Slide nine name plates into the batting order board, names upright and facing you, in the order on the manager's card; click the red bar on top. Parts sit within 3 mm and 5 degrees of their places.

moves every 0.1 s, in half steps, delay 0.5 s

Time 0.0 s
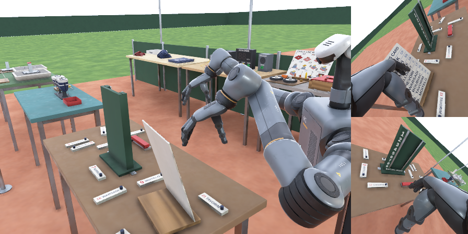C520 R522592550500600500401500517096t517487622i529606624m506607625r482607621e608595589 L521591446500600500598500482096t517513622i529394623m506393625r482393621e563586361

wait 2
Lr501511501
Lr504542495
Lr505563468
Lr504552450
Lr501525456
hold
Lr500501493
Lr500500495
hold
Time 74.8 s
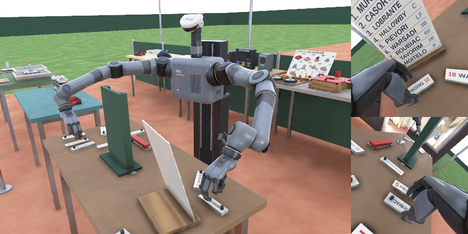C520 R364642580500600500560500420045t516516624i526577625m506577625r487540567e407570656 L528641447500600500581500559044t517484624i526423625m506423625r487460567e590569533

L498528498500500500500t500496500i500503500m500503500
L500520502t500494500i499505500m500505500
L500512502i499505500m500505500
Lt500495500i499506500m500505500
L500502500t500495500i499506500m500505500
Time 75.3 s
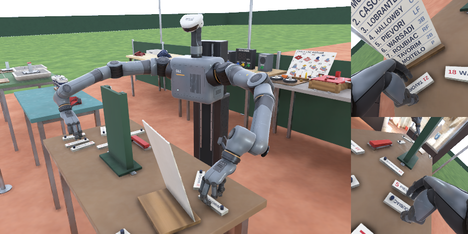C520 R364642580500600500560500420045t516516624i526577625m506577625r487540567e407570656 L527646446501600500582500557044t517484624i526423625m506423625r487460567e588572532

Lt500495500i499506500m500505500
Lt500499500i500501500m500505500
Lt500495499i500503499m500501499
Lt501490497i500505498m500503498r500499498
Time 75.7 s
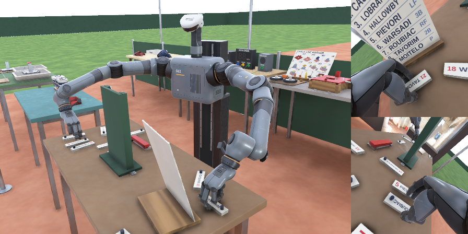C520 R364642580500600500560500420045t516516624i526577625m506577625r487540567e407570656 L527650447500600500582500557034t517479624i526428625m506428625r487460567e587574532

Lt501485496i499507498m500504498r500500497
L500498500m500506498
L498490502498504498500r500500497
L496478503493508497500r500500497
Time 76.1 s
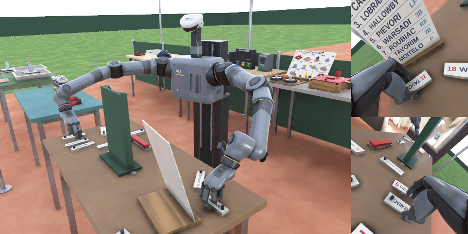C520 R364642580500600500560500420045t516516624i526577625m506577625r487540567e407570656 L527650446500600500582500557029t517477624i525431625m506432625r487460567e587575532

L491466506489512496500i499508498r500500497
L486456511487518494500
L481448517485524492500r500500497
L473440523480528491500
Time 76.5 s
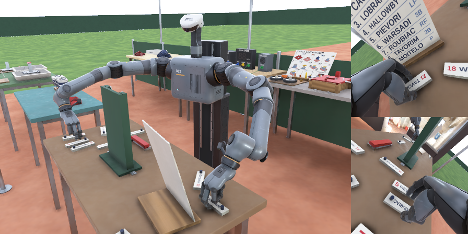C520 R364642580500600500560500420045t516516624i526577625m506577625r487540567e407570656 L527650446501600500582500557027t517475623i525432625m506431624r487460564e587574532

L470436527480528489500
L466434530480528489500r500499498
L465434532482528489500
L463436535482528487500
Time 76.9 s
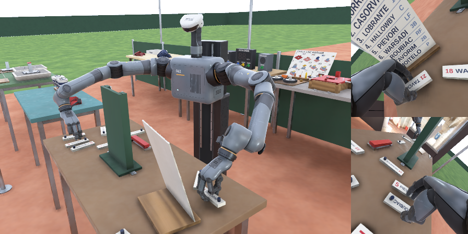C520 R364642580500600500560500420045t516516624i526577625m506577625r487540567e407570656 L525642448504599491588501547027t517475623i525432625m506431624r487460561e589570533

L462436537482528487500t502487497r500499499
L462438539482528489500
L462440539482528489500
L462442541482528487500
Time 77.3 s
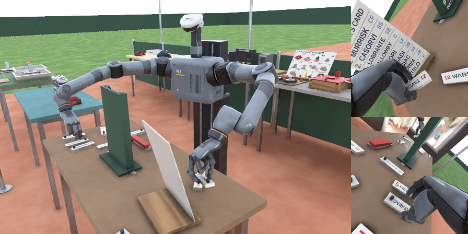C520 R364642580500600500560500420045t516516624i526577625m506577625r487540567e407570656 L518628454508596474596499527027t517475623i525432625m506431624r487459558e592561535

L461442543481528485500
L461444543481528485500
L461446543482526487500
L461446543482526487500
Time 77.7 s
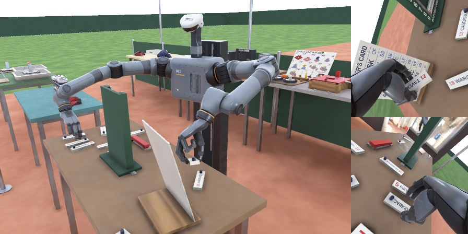C520 R364642580500600500560500420045t516516624i526577625m506577625r487540567e407570656 L510614461510590458599492507027t517475623i525432625m506431624r487458557e594554537

L461448545481528485500
L463452545481526485500e484474503
L461452545480526487500
L461454547479526485500
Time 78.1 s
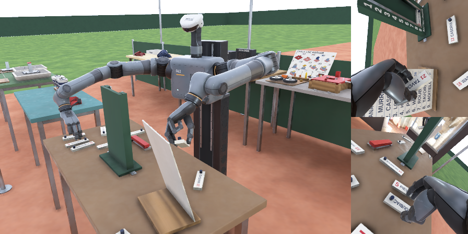C520 R364642580500600500560500420045t516516624i526577625m506577625r487540567e407570656 L501601470509582443597480488027t517475623i525432625m506431624r487458556e593549538

L461458547481526485500
L461458547481526485500
L463460547479526485500
L463462547479526485500
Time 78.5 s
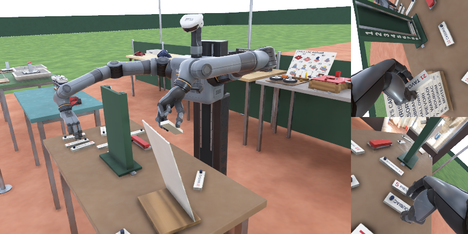C520 R364642580500600500560500420045t516516624i526577625m506577625r487540567e407570656 L493589479505571430590467473027t517475623i525432625m506431624r487458556e591544538

L463464547480526487500
L463466547480524487500
L465468546477524486500
L465468546477526486500e473476507
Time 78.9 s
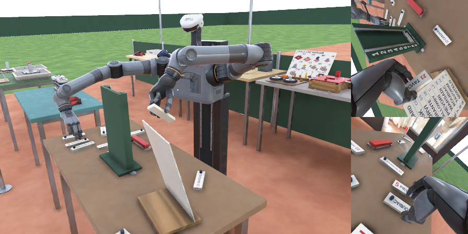C520 R364642580500600500560500420045t516516624i526577625m506577625r487540567e407570656 L484580489497559419579451462027t517475623i525432625m506431624r487458556e587540538

L465472544480526487500e473476507
L465474544480526487500
L467476544478526488500
L466478542478524488500
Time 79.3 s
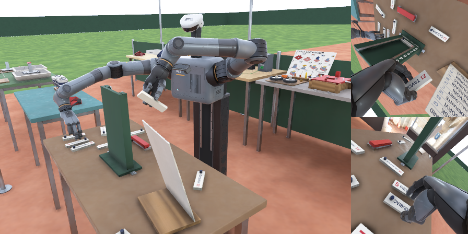C520 R364642580500600500560500420045t516516624i526577625m506577625r487540567e407570656 L475571499487546412565437457027t517475623i525432625m506431624r487458556e581536538

L466480542478524488500
L466482540478526488500
L468486540478526488500
L470488537478526488500
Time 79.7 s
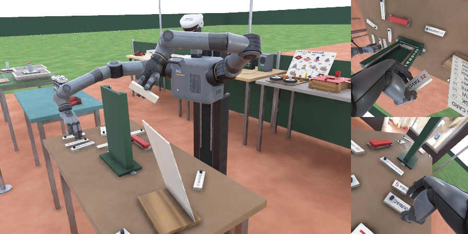C520 R364642580500600500560500420045t516516624i526577625m506577625r487540567e407570656 L467565509473533410548423458027t517475623i525432625m506431624r487458556e575532539

L467488536478526489500
L467490534478526489500
L468494530478526489500e479488510
L468498528478526489500
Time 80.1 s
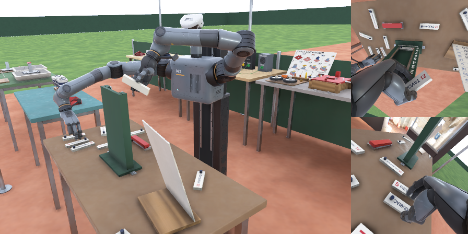C520 R364642580500600500560500420045t516516624i526577625m506577625r487540567e407570656 L459560518458521412532412464027t517475623i525432625m506431624r487458556e569528540

L469500523478526489500
L468504517478526489500
L471506509480524491500
L474508504483522493500
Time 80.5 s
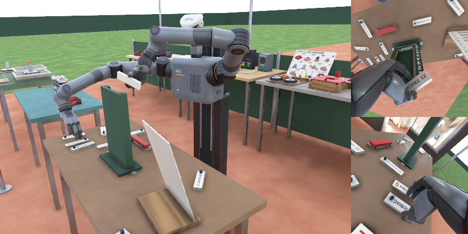C520 R364642580500600500560500420045t516516624i526577625m506577625r487540567e407570656 L451558526443511419518405475027t517475623i525432625m506431624r487458556e564526541

L480508499487518494500
L483508497489514496500
L485508494493510497500
L487506494496506499500
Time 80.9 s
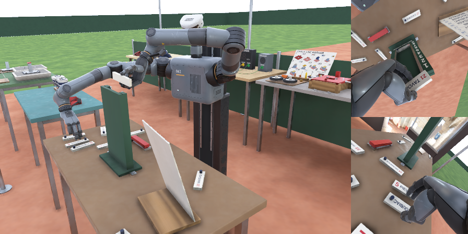C520 R364642580500600500560500420045t516516624i526577625m506577625r487540567e407570656 L443558531428503430506401489027t517475623i525432625m506431624r487458556e560525543

L493504495
hold
hold
hold
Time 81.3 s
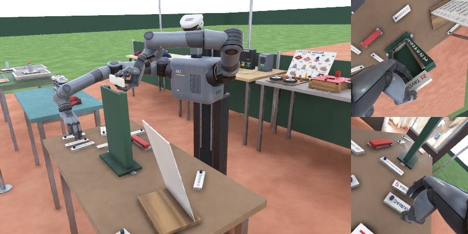C520 R364642580500600500560500420045t516516624i526577625m506577625r487540567e407570656 L438560531420500440501400499027t517475623i525432625m506431624r487458556e557526542

hold
hold
hold
R500516500498498500500e501506494 L493504497498500500500
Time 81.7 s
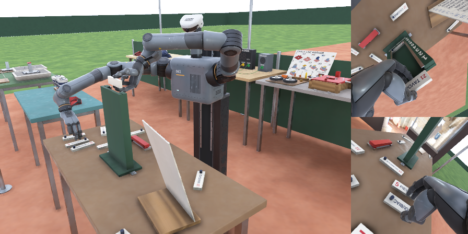C520 R364642580500600500560500420045t516516624i526577625m506577625r487540567e407570656 L437561530419500441500400500027t517475623i525432625m506431624r487458556e556527541

R500532500e502512488 L489510494
R498536500 L491516493
R498530498t500504500i500496500m500496500 L495518497
R500520500t500506500i499494500m500494500 L500518502
R502512500 L502526502e494498499
Rt500505500i499494500m500494500 L500536500
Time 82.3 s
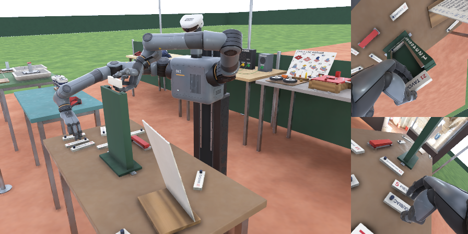C520 R364643580500600500560500420045t516516624i526577625m506577625r487540567e407571656 L436561530419499441500400500027t517475623i525432625m506431624r487458556e556527541

Rt500505500i499494500m500494500 L498544500
Rt500505500i499494500m500494500 L500564500
Rt500502499i500498499m500498499 L502582500
Rt501507498i500497499m500497498r500500499 L500598502
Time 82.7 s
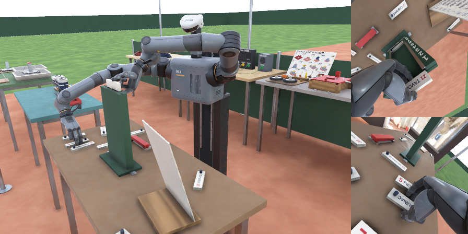C520 R364650580500600500561499420039t516519624i526574625m506574625r487540567e407574653 L435564529419499441500400501027t517476623i525432624m506432624r487458556e555529541

Rt501513497i500495498m500496497r500500497 L501602504e472530490
Rt501515497i499494499m500494498 L500602502e470530493
Rr500500497 L500602502
Ri499493498r500500497 L503604504
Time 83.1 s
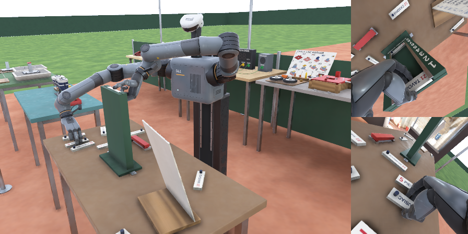C520 R364650579500600499561499420029t516522624i525568625m506568626r487540567e408574653 L435575529419499441500400501027t517476623i525432624m506432624r487458556e553530540

Rm500493498r500500497 L503602504e470550491
Rt502513497r500500497 L501584504e475540494
L501560504e479532497
Rr500500497 L501540504
